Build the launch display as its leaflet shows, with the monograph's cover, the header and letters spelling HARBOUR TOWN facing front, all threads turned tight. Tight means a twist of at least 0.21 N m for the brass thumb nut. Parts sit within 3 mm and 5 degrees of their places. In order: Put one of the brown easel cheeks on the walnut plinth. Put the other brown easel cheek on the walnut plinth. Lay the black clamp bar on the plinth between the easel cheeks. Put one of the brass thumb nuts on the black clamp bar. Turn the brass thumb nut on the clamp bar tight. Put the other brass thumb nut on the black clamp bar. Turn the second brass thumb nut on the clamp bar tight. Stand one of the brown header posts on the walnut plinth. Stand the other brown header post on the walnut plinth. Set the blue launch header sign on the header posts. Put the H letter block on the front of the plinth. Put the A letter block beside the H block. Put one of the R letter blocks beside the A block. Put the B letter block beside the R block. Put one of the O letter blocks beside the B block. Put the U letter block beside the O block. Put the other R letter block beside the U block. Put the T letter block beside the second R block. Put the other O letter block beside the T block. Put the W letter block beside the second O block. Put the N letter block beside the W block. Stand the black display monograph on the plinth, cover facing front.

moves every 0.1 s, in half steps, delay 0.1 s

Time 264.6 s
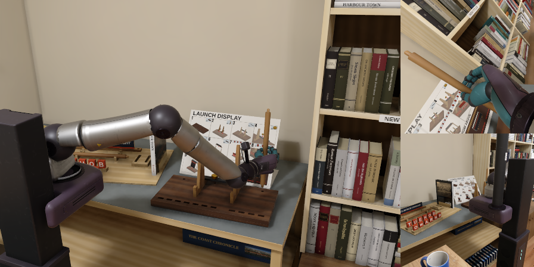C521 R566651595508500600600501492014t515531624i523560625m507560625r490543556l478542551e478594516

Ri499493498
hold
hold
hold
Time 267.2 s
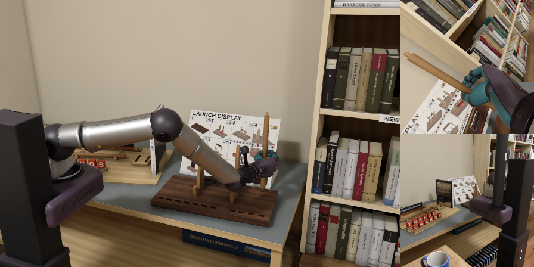C521 R566654595509499600600501491014t514531624i523561625m506560625r490543556l480538554e478596516

R496510498
R496510498
R496512498
R498512499
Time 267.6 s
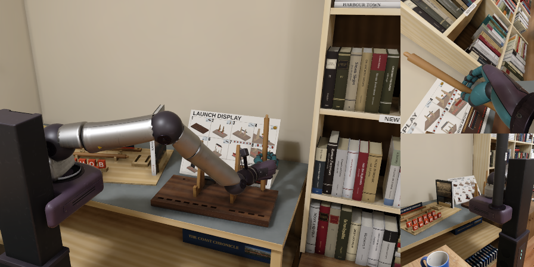C521 R566656595509499600600501491014t514531624i523561625m506560625r490543556l480538554e478598516

R497512501
R497510501
hold
R496504498
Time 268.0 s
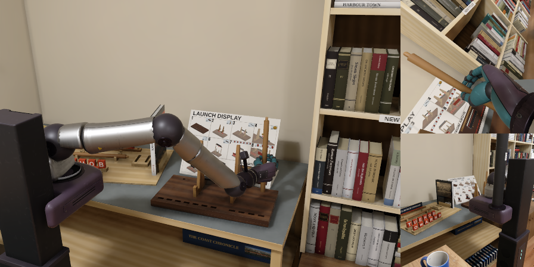C521 R566659595509499600600501491014t515531624i523561625m506560625r490543556l480538554e479600516

hold
R496502498500500500500
hold
Rt500520493i499493498m499490495l500500501
Rt500509497i500497499m500495498
R496502498t500499500i500501500m500501500l501500500
R497502496t500497500i500503500m500502500l501500500
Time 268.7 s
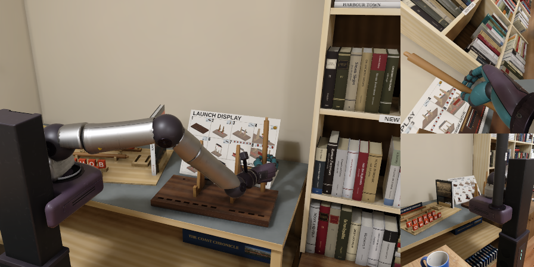C521 R566659595509499600600500491015t515530624i524561625m507561625r490543556l479538554e479601516

Rt500496500i500505500m500504500
R496500480t500493500i500508500m500509500r500499502l500500501
R494498457r500498506l500500502
R486494436t500497500m500505500r500499505l500501504
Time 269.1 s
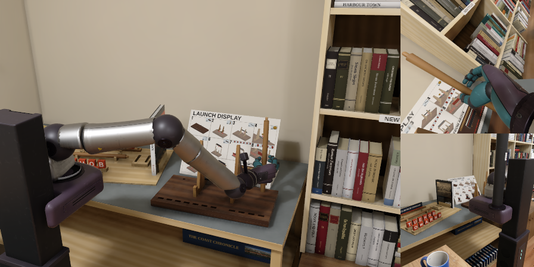C521 R565660594509499600600501491028t515525624i524568625m507568625r490542557l479538554e479601516

R481488424496498498500r500499503
R461472437491492496500r500500502l500500502
R440452458481488493500r500500502l500500502
R418430490474482490500r500500502
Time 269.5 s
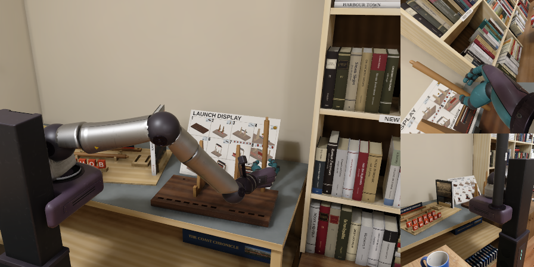C521 R562657583507502600600499493032t515523624i524570625m507571625r490541562l479538558e477596509

R405416514468480487500r500500502
R399410534466476488500r500500502
R397406548466476488500
R397408557466474488500
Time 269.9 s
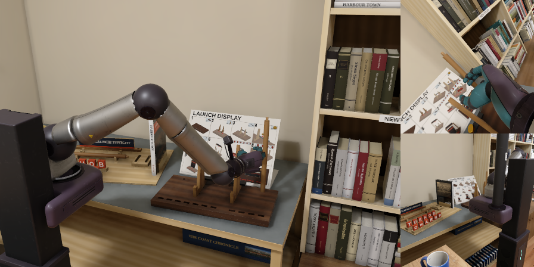C521 R546645585496520598600493505032t515523624i524570625m507571625r490541565l479539559e470576508

R395408561466474488500r500499501
R395414563464472487500
R395418567466472488500
R392426568466472488500
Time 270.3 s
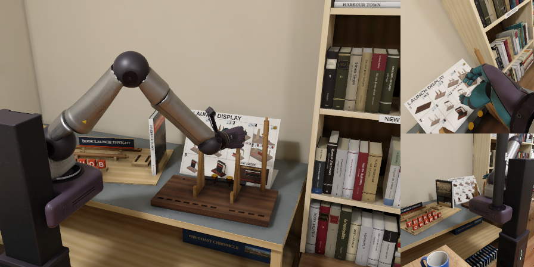C521 R528630595484540591597488522032t515523624i524570625m507571625r490540566l479539559e457555514

R390432572466472488500
R387440574467470486500
R385446578467468486500
R382456579468468487500
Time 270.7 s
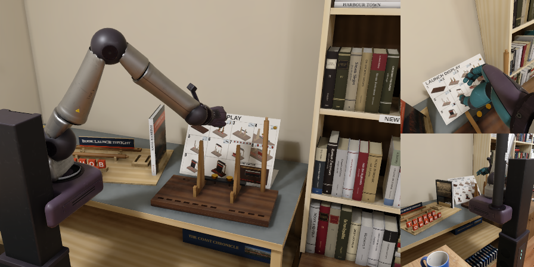C521 R510620606474558577591488540032t515523624i524570625m507571625r490540566l479539559e441541523

R381466581469468485500
R381476581469466485500
R381484582470466483500
R381492582472466484500
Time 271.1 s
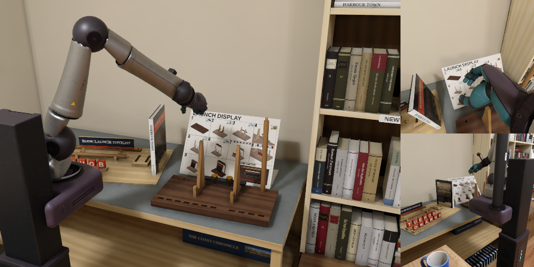C521 R490616619466573560581490558032t515523624i524570625m507571625r490540566l479539559e428533530

R380500584472466484500
R380508584475466483500
R381514582475468483500
R381520581476468484500
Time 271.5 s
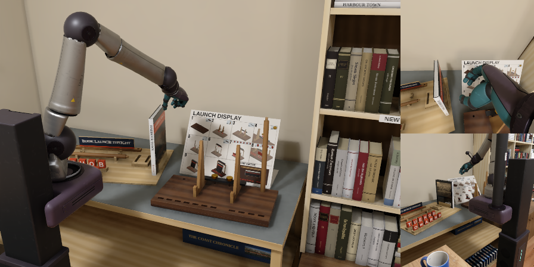C521 R469617633464584540567493574032t515523624i524570625m507571625r490540566l479539559e420531535

R381526581479470483500
R382534579481470484500
R381540576484472483500
R383544573485474484500
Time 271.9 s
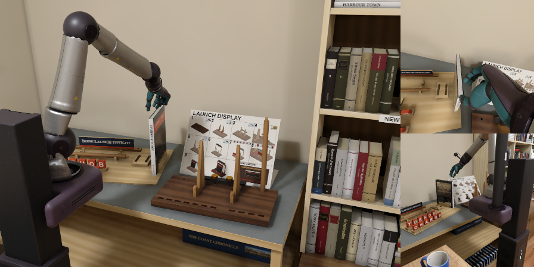C521 R450622646467592522552498586032t515523624i524570625m507571625r490540566l479539559e417531543

R384550571485476484500
R386556567487478485500
R386560567490478484500
R387566564492480485500
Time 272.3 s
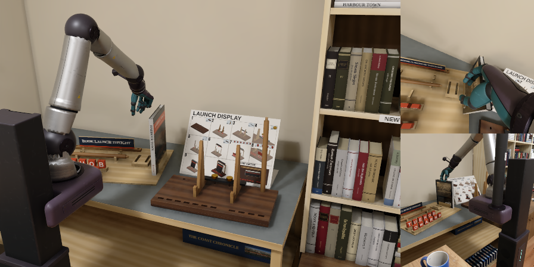C521 R430631658473596510539502592032t515523624i524570625m507571625r490540566l479539559e414533554

R389570560494482484500
R391574556496484485500
R392578555496484485500
R394582554498486486500
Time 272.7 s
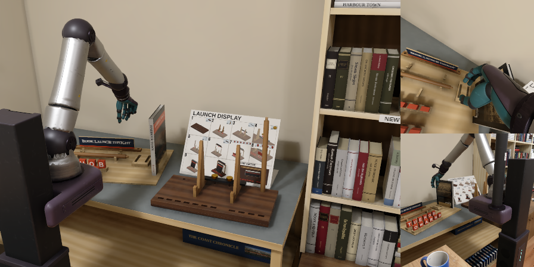C521 R412643669481598504529502596032t515523624i524570625m507571625r490540566l479539559e407537568

R397586553498486486500
R399588549501488485500
R401590548501488485500
R402592546501488485500
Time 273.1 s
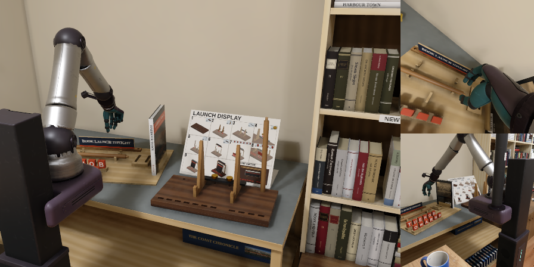C521 R395658678489599501522502598032t515523624i524570625m507571625r490540566l479539559e394546583

R405596545500488487500
R413600543500490487500
R422602538499492488500
R443594526500494491500
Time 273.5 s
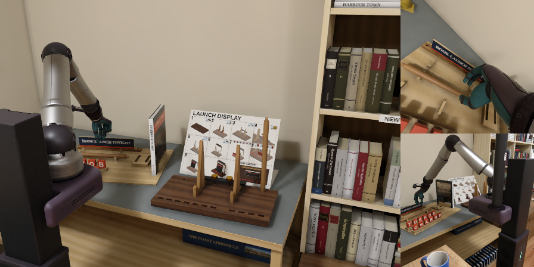C521 R379675686497600500515501599032t515523624i524570625m507571625r490540566l479539559e378559594

R466582515
R487556505
hold
R499508497
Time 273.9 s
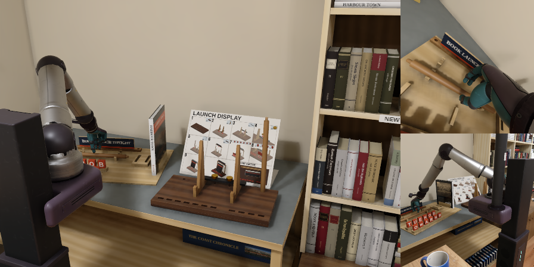C521 R373688689500600499513501599032t515523624i524570625m507571625r490540566l479539559e368571600

hold
hold
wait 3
R504498495
R506500496
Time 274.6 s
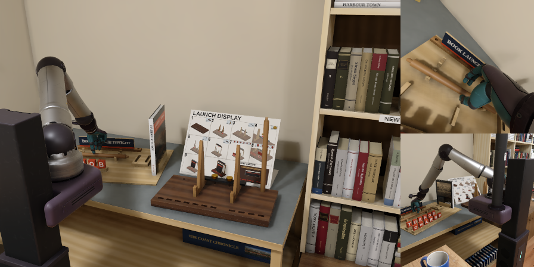C521 R373689689500600499513501599032t515523624i524570625m507571625r490540566l479539559e368572600

hold
hold
hold
Ri500499500m500499500
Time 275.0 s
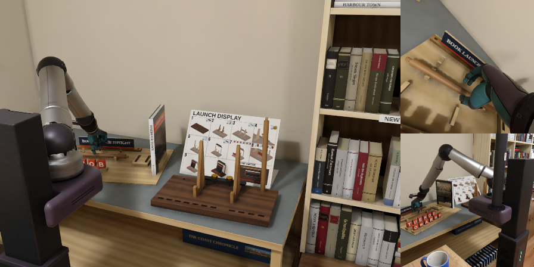C521 R374689689500600499513501599032t515523624i524570625m507571625r490540566l479539559e369572601

R501510498t500504500i500495500m500495500
R501522498503500499500
R502530496t500504500i500495500m500495500
R502528496t500504500i500495500m500495500
R502518496i500495500m500495500
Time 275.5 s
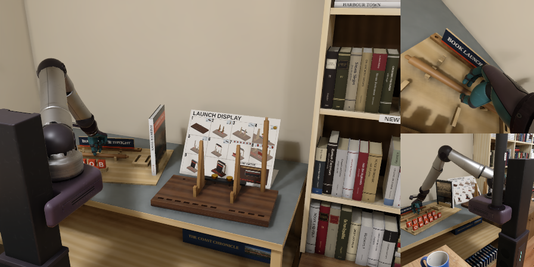C521 R374692689500600500513500599024t515527624i524566625m507566625r490540566l479539559e368574602

Rt500504500i500495500m500495500
Rt500504500i500495500m500494500
Rt500504499i499498499m499498499
Rt501512496i499495498m499495497r500500498l500501498
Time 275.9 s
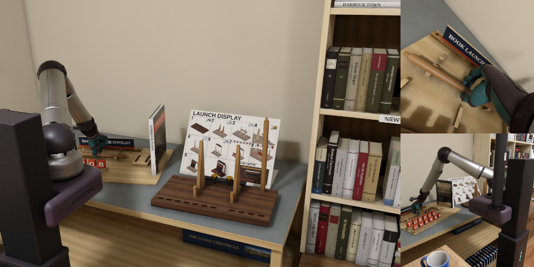C521 R374694689500600501513499599017t515529625i524561626m507561626r490540566l479539559e368576602

Rt502521493i498491496m499491495r500500497l501500497
Rt502522492i498490496m500490495l501500497
R501494498i498489496m500489495r500500497l501501497
R501474498r500500497l501500498
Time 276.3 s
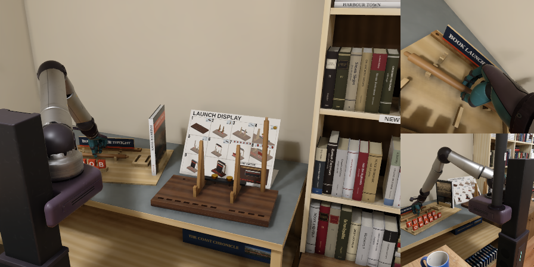C521 R374694689500600500513500599014t515531624i523560625m507560625r490540563l479539556e368576602

R502450496t502521493l500500498
R506430492502502501500r500500497l500500498
R516422481505504504500
R536424457511510510500
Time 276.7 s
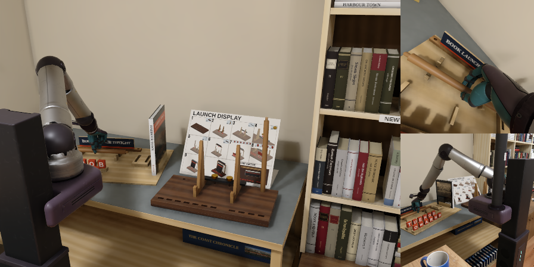C521 R374687688500600501514499599014t515531624i523560625m507560625r491540559l479539554e368572600

R556428434519516516500r499501498l500501498
R576438412524522520500
R583444400527524522500
R588452396529526523500r500501499l500501499
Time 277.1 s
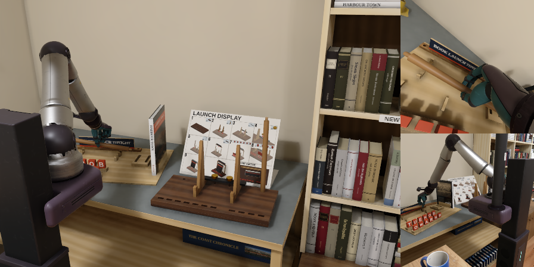C521 R383675678492599512524490597014t515531624i523560625m507560625r490541557l479540552e377558593

R589456394531526524500
R589458394530526525500
R592458396530526525500r500502499l500501500
R595458399530526525500
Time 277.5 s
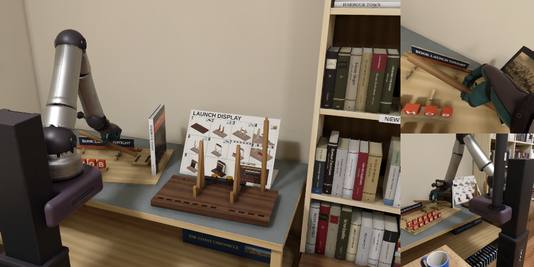C521 R398668661482593532541478589014t515531624i523560625m507560625r490542557l478541551e394547585

R597458405532526526500
R600458408532526526500
R601456413532526526500
R606456418530528525500
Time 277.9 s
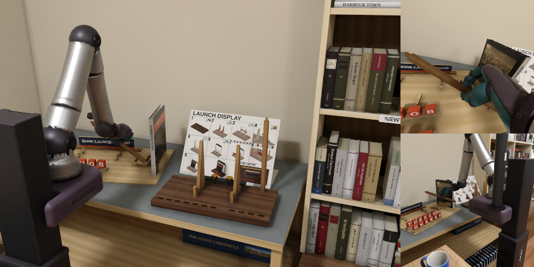C521 R415660646475582551557470576014t515531624i523560625m507560625r490543556l478542551e409543577

R610454424530528525500e565496462
R613454430530528525500e562500463
R613456435532526526500e561504465
R611460440533526525500e563508466
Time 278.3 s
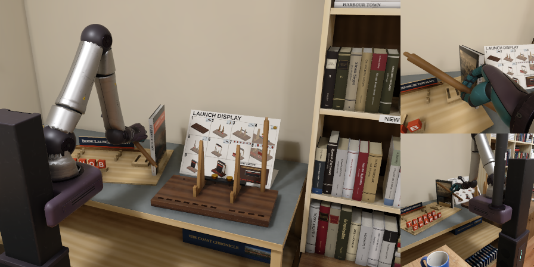C521 R433652635474568569573468560014t515531624i523560625m507560625r490543556l478542551e420542570

R606464446533526525500
R600470453531528524500
R597476460530528525500
R589482467530528525500
